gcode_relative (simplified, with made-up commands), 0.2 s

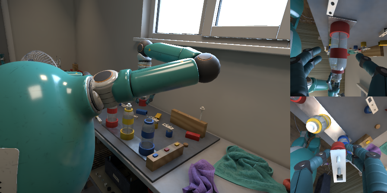R 238 -340 247, -11 -4 -99, 11 -99 3, 28, tips 0 -25 145, 12 21 147, -12 19 147. L 425 -103 133, -48 -69 -53, 82 -57 -1, 80, tips 0 49 145, 12 -48 147, -12 -48 147. Base. Camera -514 -393 510, 95 6 -31, 9 -99 8

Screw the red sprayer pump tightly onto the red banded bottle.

T1 G91 G1 X12.9 Y30.7 Z8.5 A-0.6 B1.3 C21.3 S13.1
T2 G91 G1 X0.6 Y0.3 Z-0.3 A0.0 B0.0 C0.0 S80.2
